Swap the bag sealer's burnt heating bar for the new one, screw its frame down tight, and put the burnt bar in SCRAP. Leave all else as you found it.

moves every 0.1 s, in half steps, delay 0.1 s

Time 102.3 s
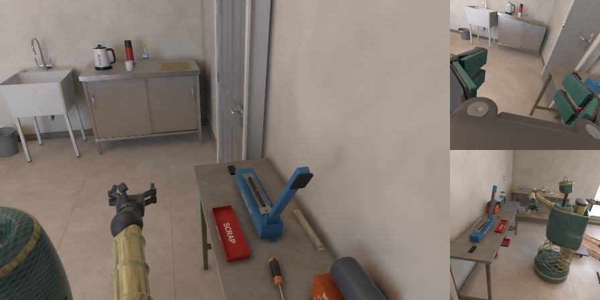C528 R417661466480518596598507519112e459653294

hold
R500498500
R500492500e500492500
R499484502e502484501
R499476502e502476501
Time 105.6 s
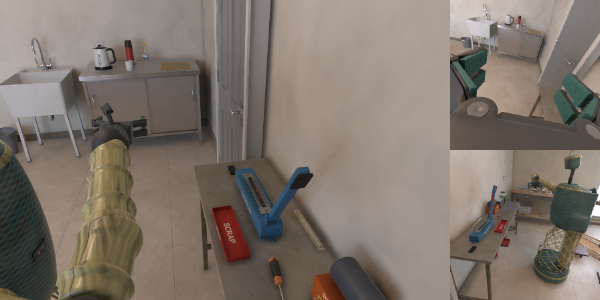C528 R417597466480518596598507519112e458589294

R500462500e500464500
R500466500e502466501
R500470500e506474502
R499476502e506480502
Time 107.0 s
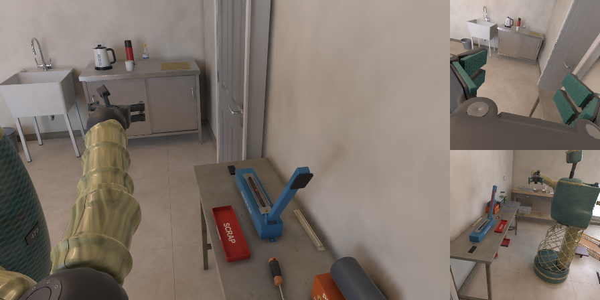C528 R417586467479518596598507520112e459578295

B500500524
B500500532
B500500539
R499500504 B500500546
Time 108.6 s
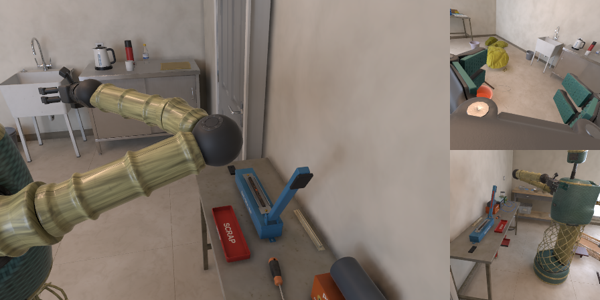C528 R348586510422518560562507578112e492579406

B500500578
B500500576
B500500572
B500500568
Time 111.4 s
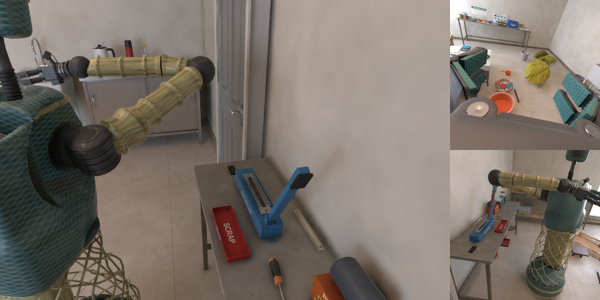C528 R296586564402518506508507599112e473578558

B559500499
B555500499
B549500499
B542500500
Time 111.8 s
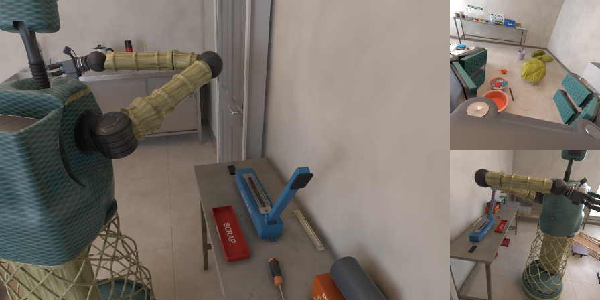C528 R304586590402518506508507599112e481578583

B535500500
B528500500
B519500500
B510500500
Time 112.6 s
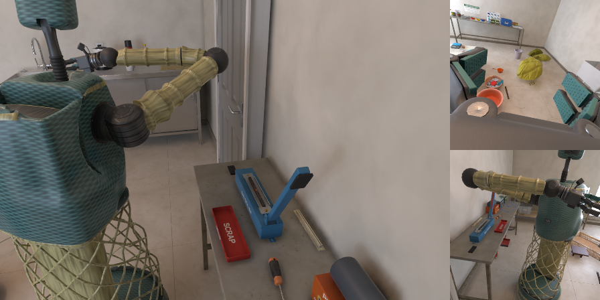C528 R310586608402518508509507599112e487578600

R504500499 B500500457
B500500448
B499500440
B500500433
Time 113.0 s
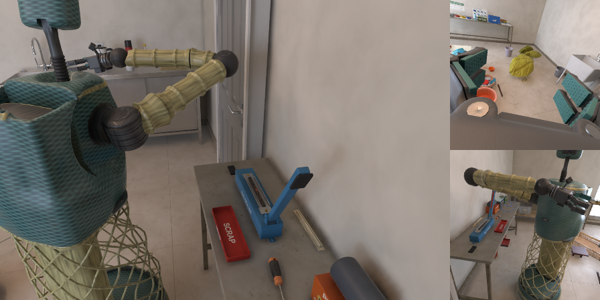C528 R324586613404518520522507597112e499578581

R500498500 B500500428
B500500425
B500500423
B500500423
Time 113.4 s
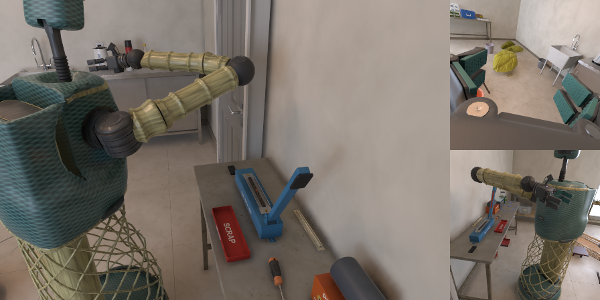C528 R350586616410518541542507590112e513577547

B500500425
B500500429
B500500434
B500500441
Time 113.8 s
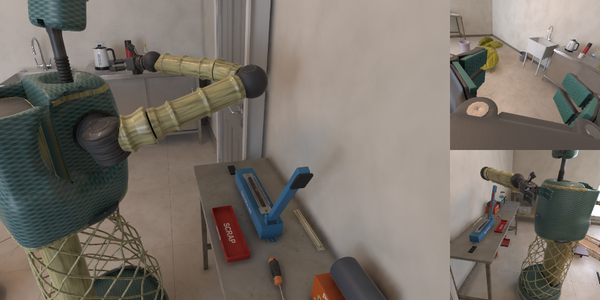C528 R377586613422518560562507578112e520577509

B500500449
R497500501 B500500458
B500500469
B500500480
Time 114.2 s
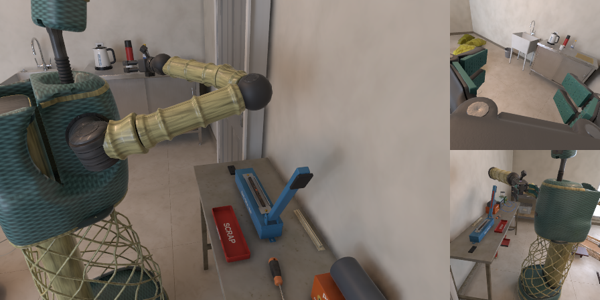C528 R395585608433518572574507567112e519577482

R497502503 B500500490
hold
hold
hold
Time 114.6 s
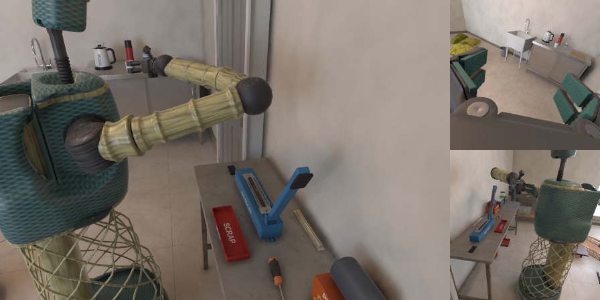C528 R399586606436518574576507564112e519578476

hold
hold
R499502502501500498500
R501506503503498497500e499494497
R502510501506498494500e497490495
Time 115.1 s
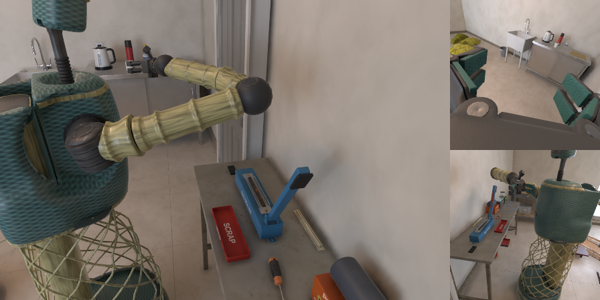C528 R399586606436518574576506564112e519578476

R504514501510498491500e498490493
R504516501512496489500e496484492
R506524500515494488500e495480490
R508528496518492485500e494478487
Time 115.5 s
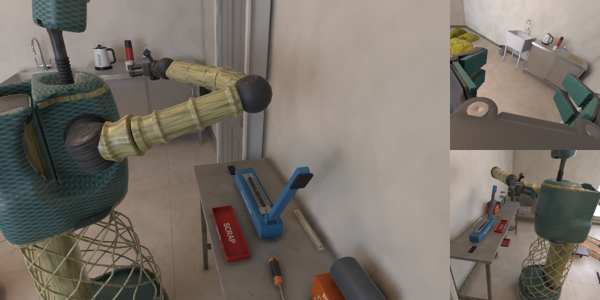C528 R399589606435517574575497566112e518575475

R509534492519488481500e494476485
R510540489518486479500e491470484
R512548483518486477500e490466480
R512558472520482473500e489462477
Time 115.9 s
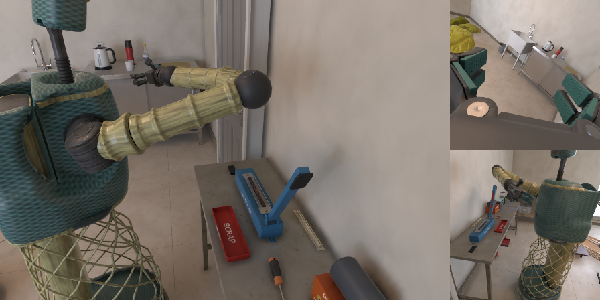C528 R401596605431515571568478570112e517571472

R514560465520478471500e487460477
R517568457518474470500e485456476
R520576446515472469500e481454475
R524580434513468468500e482454473
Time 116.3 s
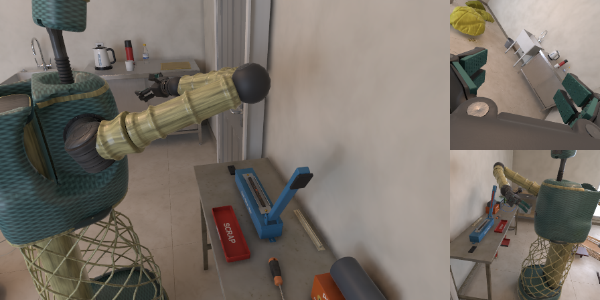C528 R405610597424520562548453574112e515565466

R528586425511466468500
R535590415506464468500
R542592402502462469500e475452473
R547590393500460468500e478458471
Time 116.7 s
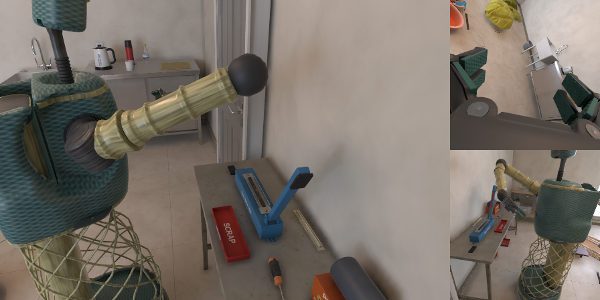C528 R411629580417533544516438577112e512556460

R554588385496460469500e475456475
R560584379493460472500e475456475
R564578374490460473500e475460475
R567568371486460474500e474458478
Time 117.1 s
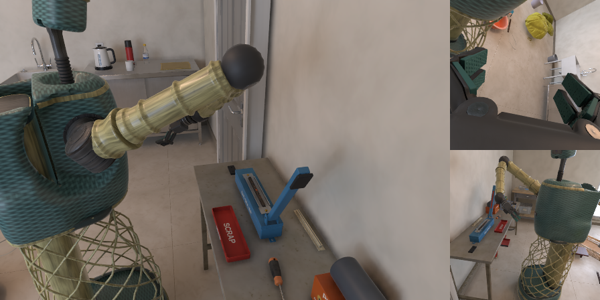C528 R423649555416551519480439577112e508550452

R569558371483462475500e475462481
R568550373482464479500e477466482
R567540377481466481500e476468483
R564532385480468483500e479472487
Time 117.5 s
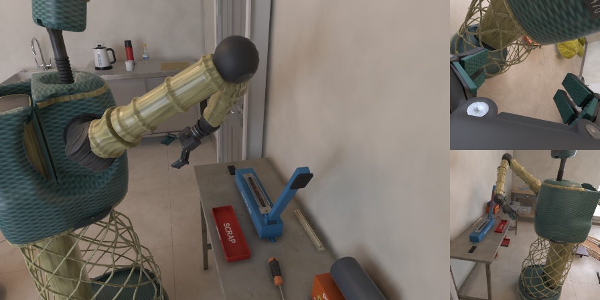C528 R439662526424564491451452572112e504543444

R559524393480470485500e482474490
R554516402481474487500e482476490
R547510412482478490500e484480490
R540504425484482490500e485482493
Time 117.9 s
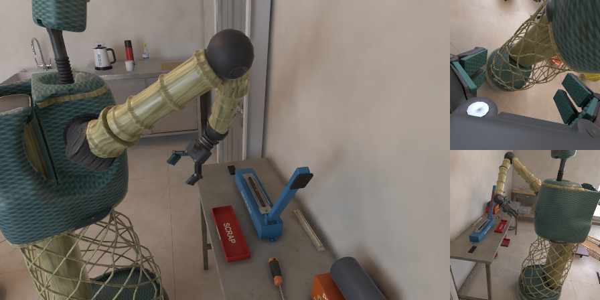C528 R452668501435568467432466565112e500539439

R533502441485486493500e490486499
R525500456489488494500e491490501
R517500470491492495500e493492502
R508500484494496498500
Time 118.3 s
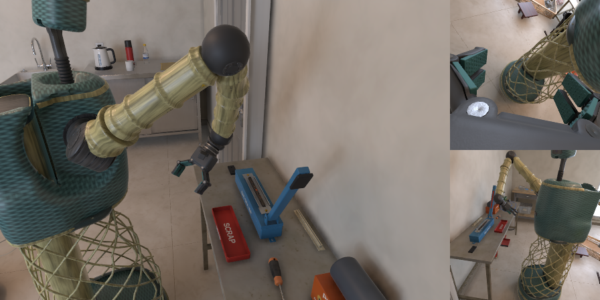C528 R460669487442568454424476560112e497537436

R504500495498498499500
hold
hold
hold
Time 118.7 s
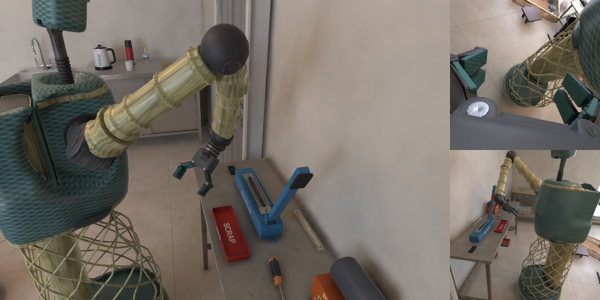C528 R461669484444567452423478559112e497536436

hold
hold
R513504487499490497500
R528512467497480495500
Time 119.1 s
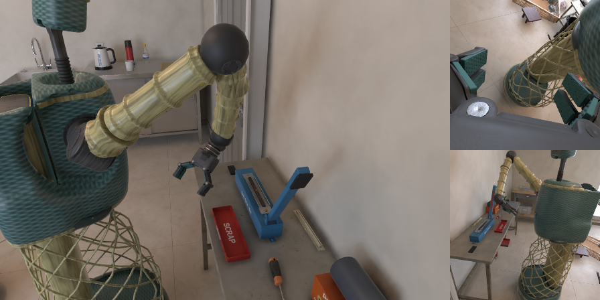C528 R462669484445567451422478558112e497536436

R548522445496470492500e501498509
R568530424494460492500e502500507
R579536415493454489500e501500511
R581536416493452489500e502500513
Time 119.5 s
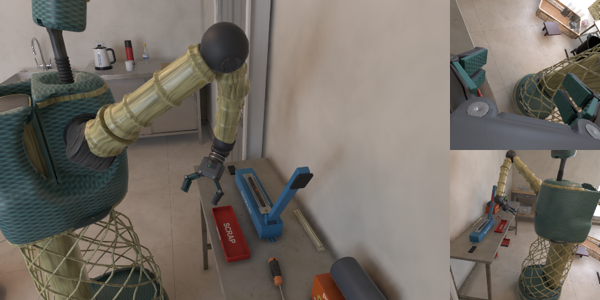C528 R474674470462568437409484538112e497536437

R583534418493452489500e504500514
R583536423494452487500e506504513
R583538429494456487500e509508511
R583536435495460490500e509512510
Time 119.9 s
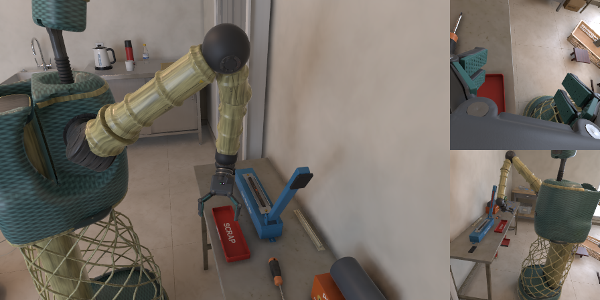C528 R492683453491567426400492504112e498537439

R584536440494462492500e513516506
R584538444495464490500e515522505
R585540449497466490500e518524504
R582536452496468492500e517526499
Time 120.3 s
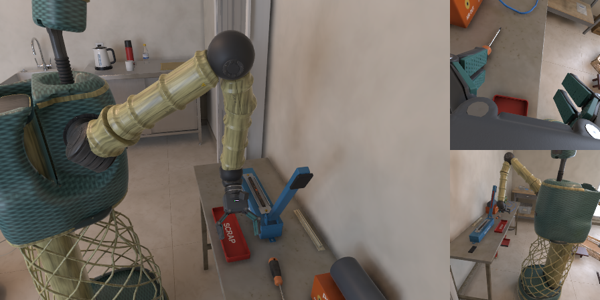C528 R511691440515564425403497478112e501540440

R563528462496474492500e515522501
R540518476497482495500e509516499
R518508489
R503502497
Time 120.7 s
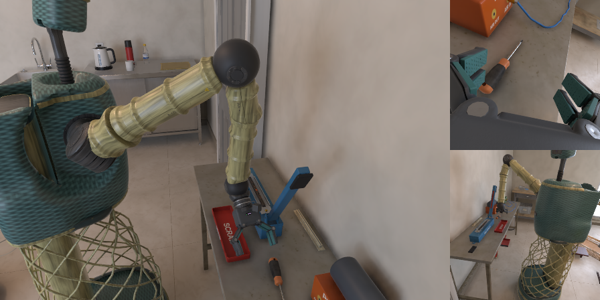C528 R523697432530562427407500462112e504545440

hold
hold
hold
R509508499499498497486
R522518499
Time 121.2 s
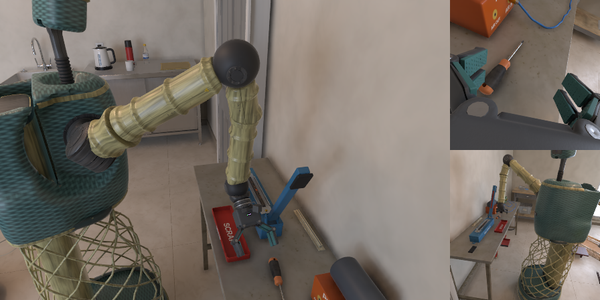C528 R524697432530562427408500462112e504545439

R539534498496498499500
R552546496492496497500e533552526
R544552496e533558522
R528552497e526550515
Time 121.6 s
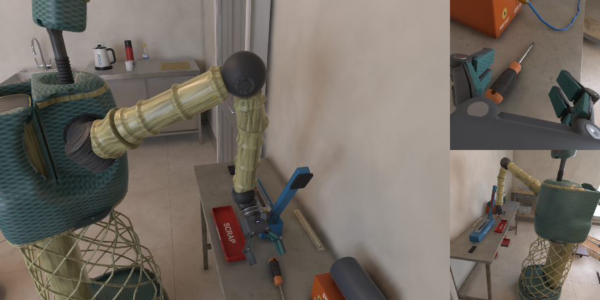C528 R533706431533558425408500460098e509553444

R513542498e520542511
R505532504498498499497e516534508
R501520504e511524506
R499512502
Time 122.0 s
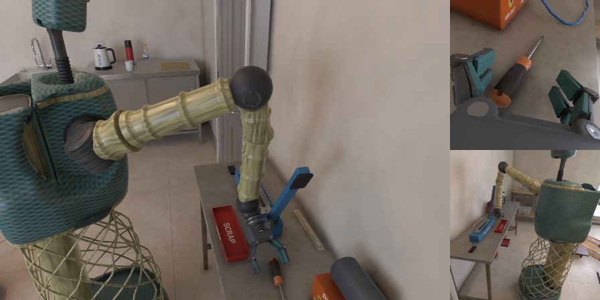C528 R535715431533557425409499459095e514563447

hold
hold
R498498499501500498460
R500498500500500500460
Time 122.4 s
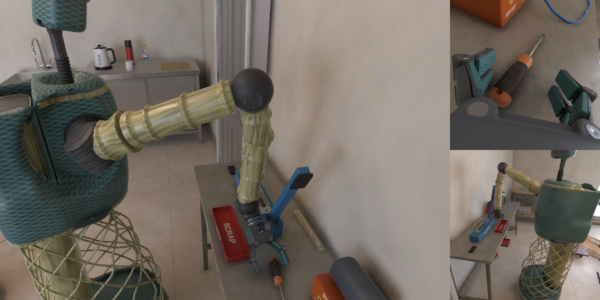C528 R535715431534557425409500459092e515564447

R500500500500500500460
R500500500500500500460
R498498499500500500460
R498498499500502500468
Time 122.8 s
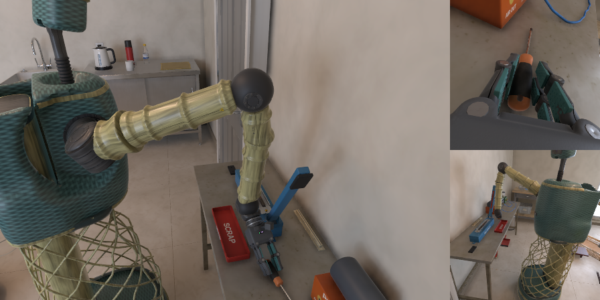C528 R536716431534557425409500459032e515564447

hold
R499498502500500500500
hold
R499498502
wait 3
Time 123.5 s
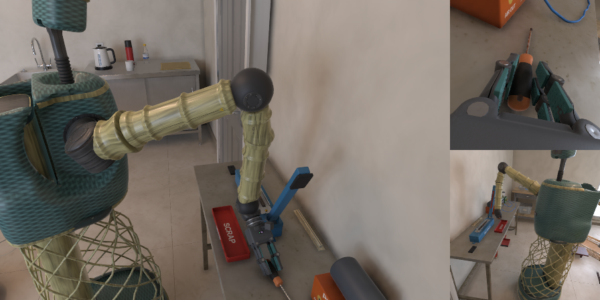C528 R535715431533558425409500459032e515564447

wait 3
R490484499
R482468498
R471444505502500501500e475448485
R464426519504500501500e464432482
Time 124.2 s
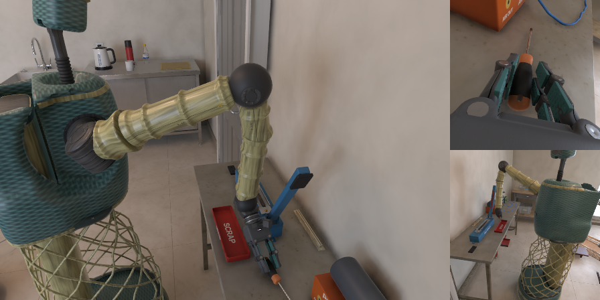C528 R533711431533558426409500459032e513561446

R465424554508500503500e460426493
R472430588513500506500e461432504
R479434605514500509500e462438506
R478438609516502510500e463444502
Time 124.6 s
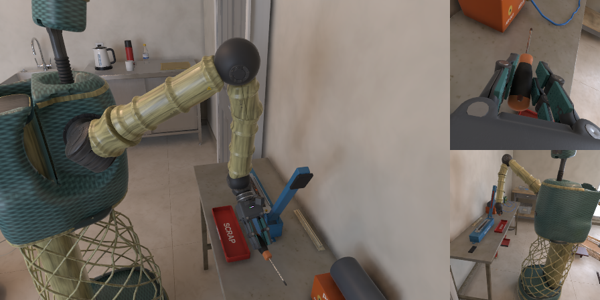C528 R526695445532565431409500459032e505545444

R479440607520502509500e464450494
R477440606522500510500e465454486
R476442604524500510500e466462476
R474444603526500511500e469470468
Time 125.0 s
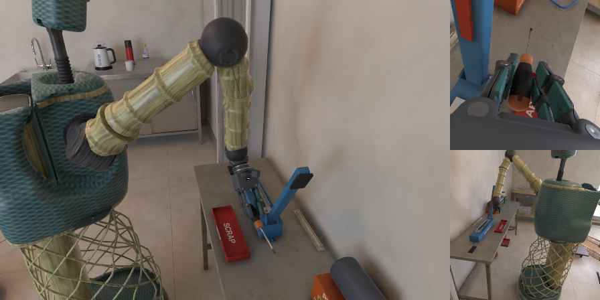C528 R521681468527576441409500459032e497534443

R472444600527500513500e472478463
R474446597529500514500e478484459
R473448592530500512500e484494454
R474452590529500514500e490502454
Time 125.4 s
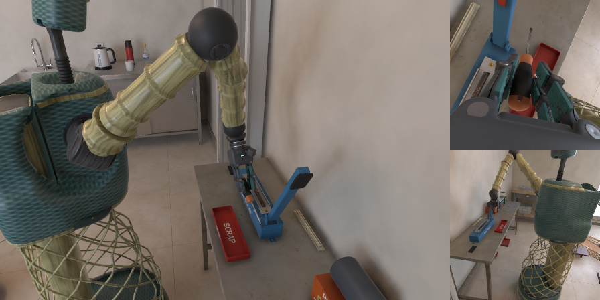C528 R515669489519589458409500459032e490528436

R474454588531500515500e492508455
R475456587533500515500e496514454
R480458584533500515500e504520457
R484462583533500515500e511526461
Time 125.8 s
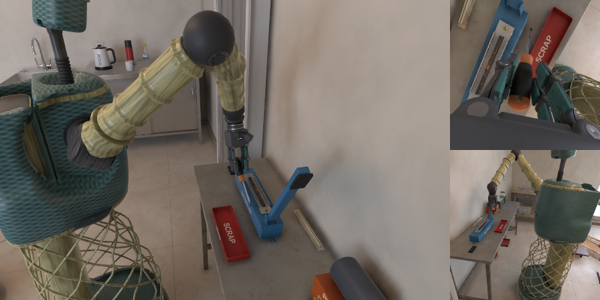C528 R510660508509597479409500459032e488529427

R491468582535500516500e515534461
R498472580535500516500e521542463
R507478578537500517500e528552467
R518484578537500517500e533560471
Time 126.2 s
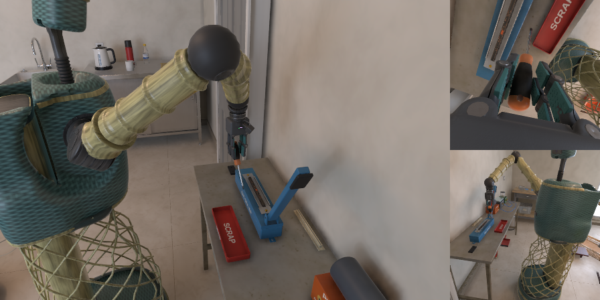C528 R508653526498600503409499459032e491535420

R534494575539500517500
R545504572539502515500
R553510567539502515500
R555514563535500516500
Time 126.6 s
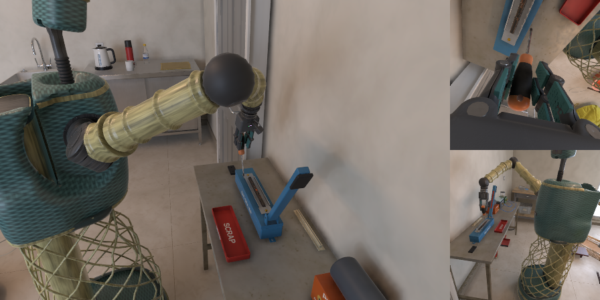C528 R516652542486594530409499459032e499549416

R545514549528500512500
R531512532521502507500
R516504516e513534494
hold
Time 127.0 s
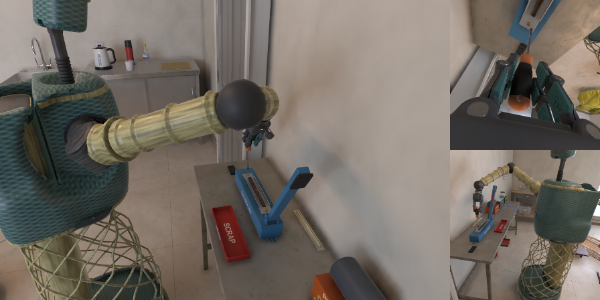C528 R524655551478586546409499459032e506563414

R501500504
hold
hold
hold
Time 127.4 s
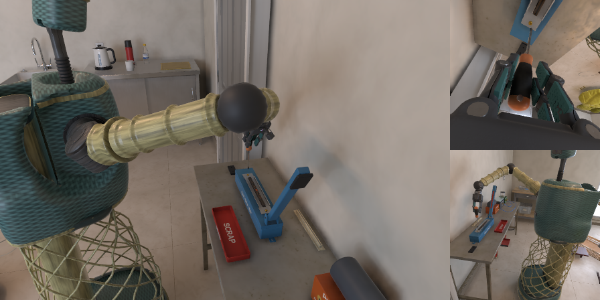C528 R524655551479586547409499459032e507565414

R499504502
R501514504
R501526509
R500534513
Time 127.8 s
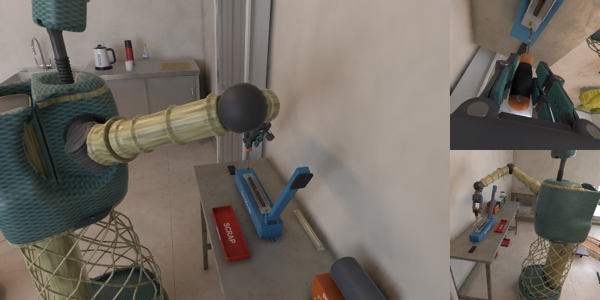C528 R524657552479586547409499459032e507565415

R499534510
R499526508502500501500
R498518506
R496510505
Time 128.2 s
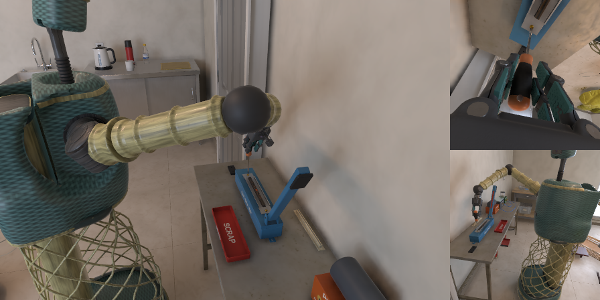C528 R524664554478585547409499459032e509567418

R496506505
hold
hold
R497504501
